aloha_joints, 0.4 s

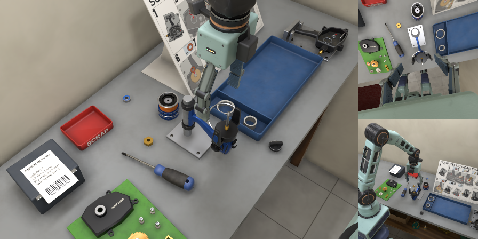R joints 28 17 13 120 -5 43 -17, 419 -111 219, 1 0 -100, 11 -99 0, 100. Torso joints 441. Base. Camera 138 285 746, 44 -44 -78, -72 -69 -2
[0.486, 0.301, 0.231, 2.093, -0.092, 0.747, -0.305, 0.73, 0.441, 0.000, 0.000, 0.000]

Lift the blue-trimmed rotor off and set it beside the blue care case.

[0.516, 0.298, 0.213, 2.156, -0.094, 0.693, -0.339, 0.73, 0.441, 0.000, 0.000, 0.000]
